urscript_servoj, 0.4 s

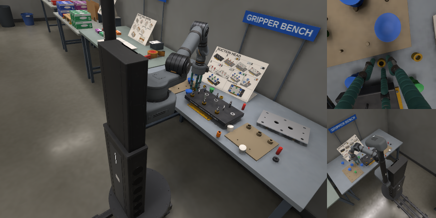R joints -7 -19 60 82 -11 44 77, 608 210 17, 0 0 -100, 89 46 0, 40. Torso joints 785. Base. Camera -408 -629 748, 53 61 -59, 79 -60 8
servoj([-0.1176, -0.3345, 1.0467, 1.4352, -0.1955, 0.7711, 1.3413])
rq_move(175)
set_torso([0.785])
set_base([0.000, 0.000, 0.0000])

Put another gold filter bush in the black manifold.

servoj([-0.1177, -0.3345, 1.0530, 1.4353, -0.1926, 0.7622, 1.3439])
rq_move(217)
